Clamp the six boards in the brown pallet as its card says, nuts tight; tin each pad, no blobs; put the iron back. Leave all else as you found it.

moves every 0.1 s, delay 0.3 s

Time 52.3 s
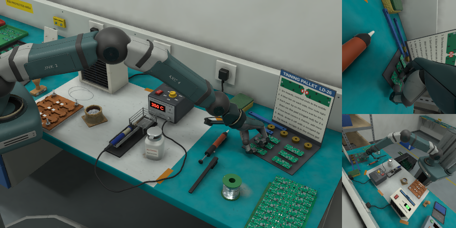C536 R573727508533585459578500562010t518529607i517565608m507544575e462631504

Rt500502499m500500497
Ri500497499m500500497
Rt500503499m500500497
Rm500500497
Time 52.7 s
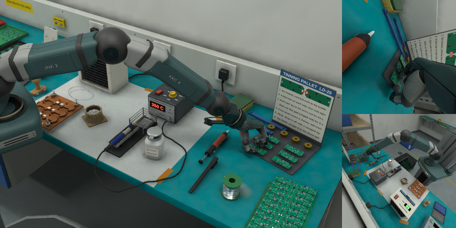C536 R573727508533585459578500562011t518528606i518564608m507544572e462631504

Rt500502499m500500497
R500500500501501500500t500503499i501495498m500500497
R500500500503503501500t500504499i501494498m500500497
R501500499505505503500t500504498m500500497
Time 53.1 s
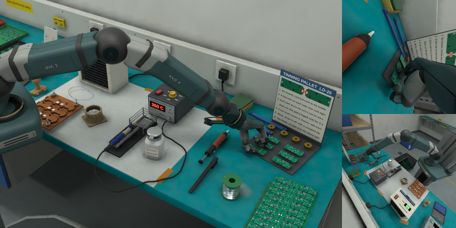C536 R573727508533585459578500562010t518529606i518564608m507544568e462631504

R501500499506507504500t500505498m500500497
R500500500507507504500t501504498i501495498m500501498
R500501500507508504500t500502499i500497499
R500501499507508503500m500500502
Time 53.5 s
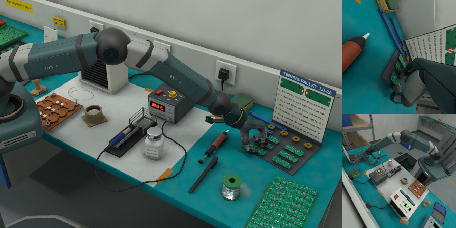C536 R573727508527589463583499556010t517529607i518564608m507544565e463631503

R500501499507508503500
R500501499507508504500t501503499i501496499
R500501499506508504500t501503498i501496498
R500501499506508504500t501504498i501495498m500500499
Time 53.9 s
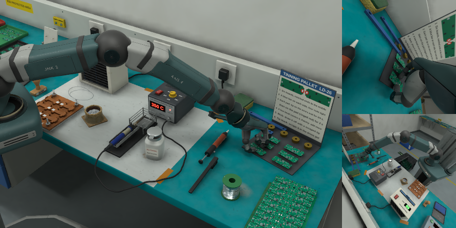C536 R573727508518594470589498546010t517529607i518564608m507544565e463633503

R500501499505507503500m500501498
R500501500504505502500t500503499i500496499m500500499
R500501500502503502500t500501500i500499500m500500501
Rt500498500i500502500
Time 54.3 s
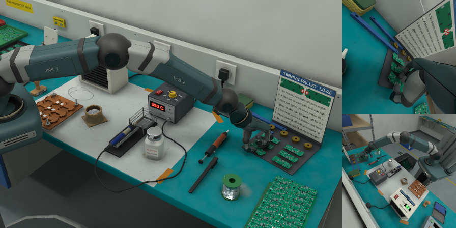C536 R572727508510597477594499535010t518529607i518564608m507544565e463635502

R500501500500500500500t500496500i500504500
hold
Rm500500501
R500500500
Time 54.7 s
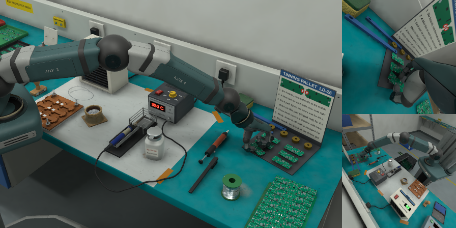C536 R572728508507598479594500533013t518527607i518565608m507544566e464635502

R500501500m500499503
R500502500t500506499i500495500m500499508
hold
Ri500495500
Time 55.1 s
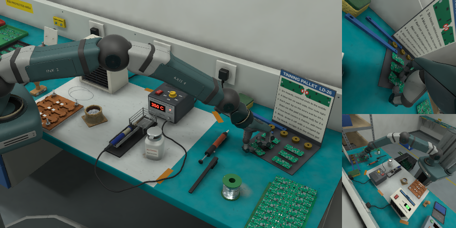C536 R572728508508597479594500533016t518525607i518568608m507544567e464635502

Rt500498500i500499500
Rt500500499i501498499m500501499
Rt500501499i501497498m500500497
hold
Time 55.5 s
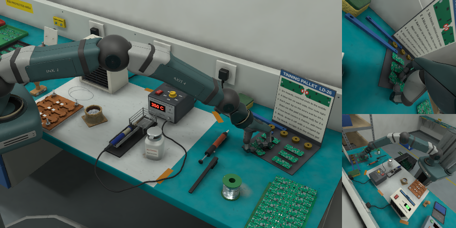C536 R572728508508597479594500533010t517529606i517564608m507543574e464635502

Rt500503499i500497499m500500497
Ri500496499m500500497
Rm500500497
Rm500500497
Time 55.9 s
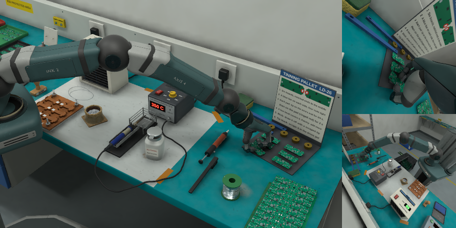C536 R572728508508597479594500533010t517529606i518564607m507543571e464635502

hold
R500497499
R500491499
R500481500m500501499
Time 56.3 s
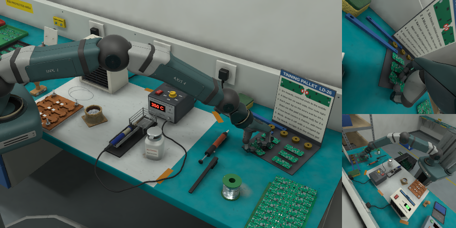C536 R572728508508597479594500533010t517529606i518564608m507543568e464635502

R500473500t500501500i500497499
R500465500i500498499
R500460499t500500499
R500464499m500500501
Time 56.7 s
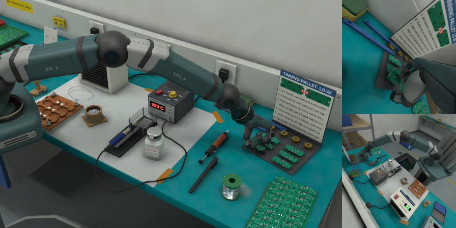C536 R572720508508597479594500533009t517530606i518563608m507544567e462630502

R500473500
R500484500
R500493500
hold
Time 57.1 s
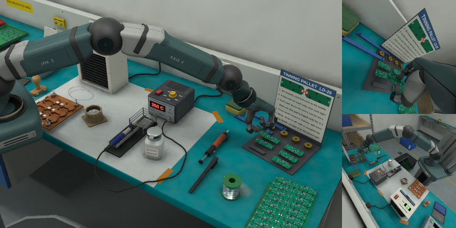C536 R572706508508597479594500533010t517529606i518563607m507544567e460622502

hold
hold
B498500500
B489500500
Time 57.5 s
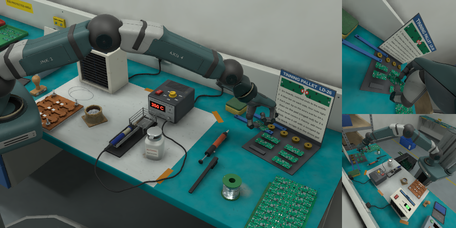C536 R572704508508597479594500533010t517529606i518563607m507544567e459621502

B476500500
B463500498
B452500497
B444500497
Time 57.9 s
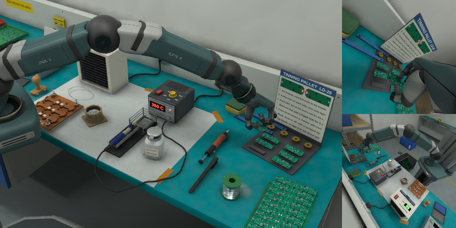C536 R568704507507597479594500533010t517529606i518563607m507544567e455621500

B440500498
B439501498
B443501498
B449500500
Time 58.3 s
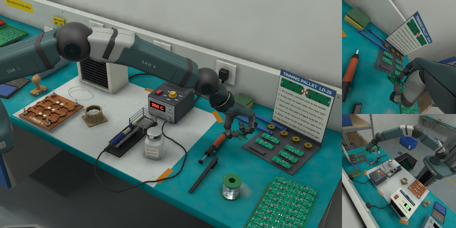C536 R548704493508597479594500533010t517529606i518563607m507544567e436621487

B460500502
B472500501
B486500500
hold
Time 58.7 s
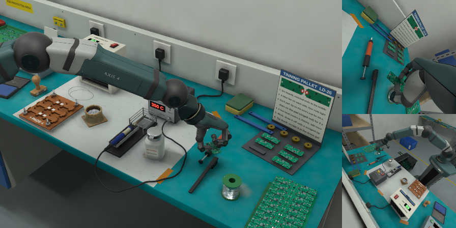C536 R529704480508597479594500533010t517529606i518563607m507544567e417621474

hold
hold
hold
hold
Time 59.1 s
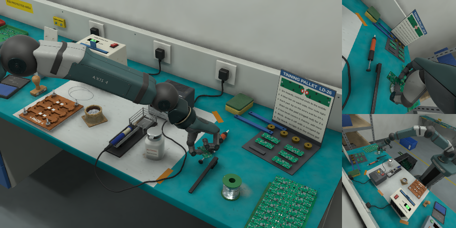C536 R527704478507597479595500532010t517529606i518563607m507544567e414621472

hold
hold
hold
R492492504
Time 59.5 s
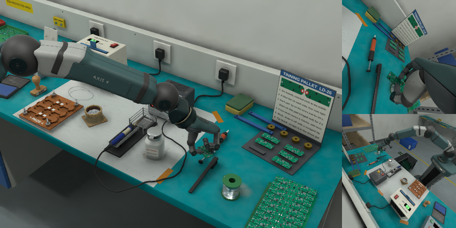C536 R527704478507597479595500533010t517529606i518563607m507544567e414621472

R483485509500499500500
R471483515501499500500
R462487520502499501500
R457492523502498501500t501501500
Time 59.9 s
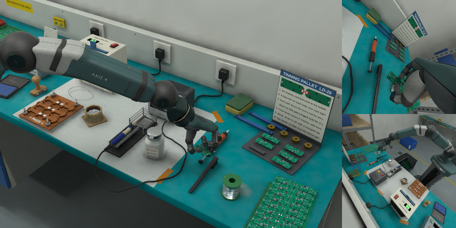C536 R523701480508597479594499533010t517529606i518563607m507544567e411615473

R455496525502498501500i500497499
R454498525502498501500t501502500m500500499
R454499525503498501500m500500498
R454499525503498502500
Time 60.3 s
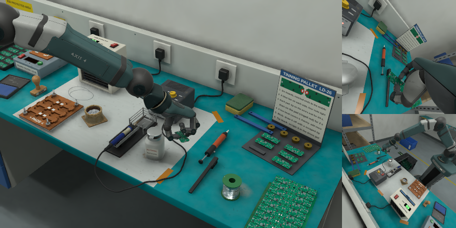C536 R505697489508598482593499536010t518529606i518563607m507544567e401599476

R454498525502498502500
R454498525502497502500
R454499525502497502500m500500501
R455499526502497502500
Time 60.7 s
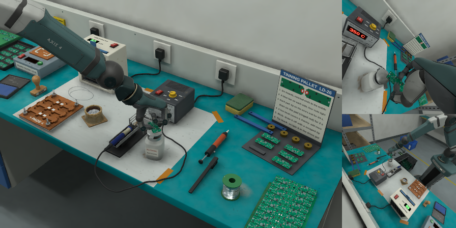C536 R485696500508599486592498539009t518529607i518563607m507544566e389588479

R455498526503496502500
R454498526502496501500
R454498526502495501500
R454499526502495502500
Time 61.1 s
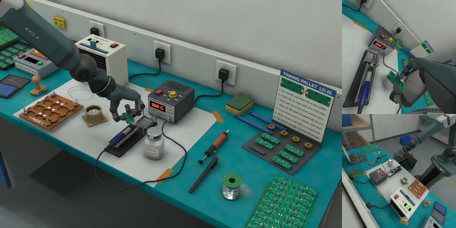C536 R465695510506599490590499543009t518529607i518563607m507544566e378580482

R454499526502494502500
R454498527502493502500
R454498527502493502500
R454499527502493502500
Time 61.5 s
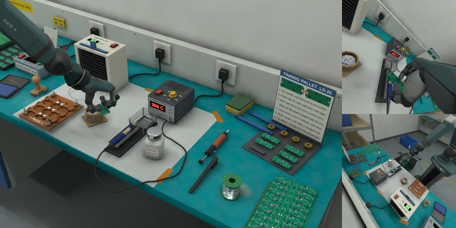C536 R445695521506600493586498551009t518529607i518563607m507544566e367575483

R453499527502492503500
R453498527502492503500
R453498527502491502500
R453498527502490502500
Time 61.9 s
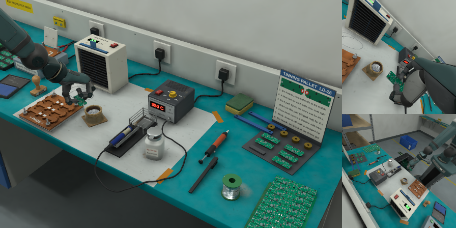C536 R425694531504600497580499560009t518529607i518563607m507544566e357572483

R453499528502490502500
R453499528502489503500
R453499528501489503500
R455503527501489503500
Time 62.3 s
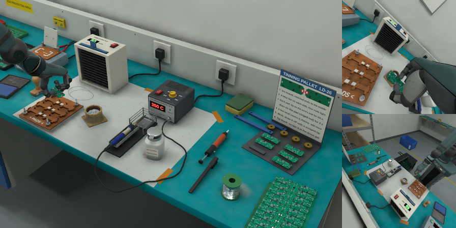C536 R405693542502600500571499571009t518529607i518563607m507544566e349570483

R458509524501489502500
R467513519501492501500
R478514513501495501500
R489509507t499502498
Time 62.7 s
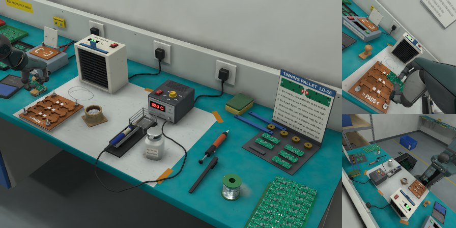C536 R386695552498600501558500581009t518529607i518563607m507544566e346570485

R496504503500499500500m500500499
Rt499501499i500499500
R499500501m500500501
Rt500500499
